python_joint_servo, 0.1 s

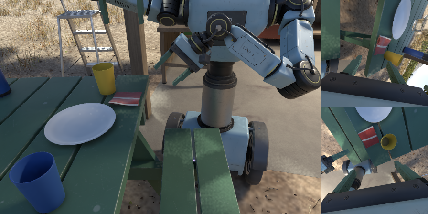R joints 138 65 -102 114 122 -111 53, 319 -316 965, 0 0 -100, 0 -100 0, 110. L joints 60 3 -58 109 58 -80 100, 365 -165 809, 14 -71 -69, 14 -68 72, 72. Torso joints 37. Camera 1002 6 1114, -80 -25 -55, -27 96 -5
right.servo_j([2.415, 1.128, -1.781, 1.982, 2.135, -1.929, 0.919])
right.gripper.move(0.110)
left.servo_j([1.055, 0.052, -1.009, 1.910, 1.019, -1.399, 1.746])
left.gripper.move(0.072)
torso.move(0.037)

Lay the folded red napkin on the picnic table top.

finish()
